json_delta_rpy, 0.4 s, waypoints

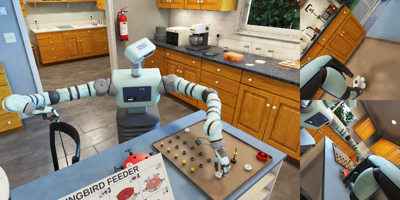R 481 -411 201, 0 43 -91, -1 90 43, 0, tips 18 37 67, 15 40 105, 5 37 63. L 726 351 33, 0 1 -100, -94 -34 -1, 16, tips 13 -20 105, 13 -58 106, 6 -37 62. Base. Camera 1383 -22 752, -89 8 -45, 9 100 -1

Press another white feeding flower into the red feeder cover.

{"right": {"position": {"x": -0.3, "y": -0.1, "z": 0.0}, "thumb": {"thumb_x": 0.5, "thumb_y": 0.3, "thumb_z": -0.2}, "index": {"index_x": 0.0, "index_y": -0.2, "index_z": -0.1}, "middle": {"middle_x": 0.0, "middle_y": 0.0, "middle_z": -0.1}}, "left": {"position": {"x": 0.2, "y": 0.1, "z": -2.2}, "grip": 0.10, "thumb": {"thumb_x": 0.0, "thumb_y": -5.0, "thumb_z": 0.0}, "index": {"index_x": 0.0, "index_y": 7.0, "index_z": 0.0}, "middle": {"middle_x": 0.0, "middle_y": -0.1, "middle_z": 0.2}}}
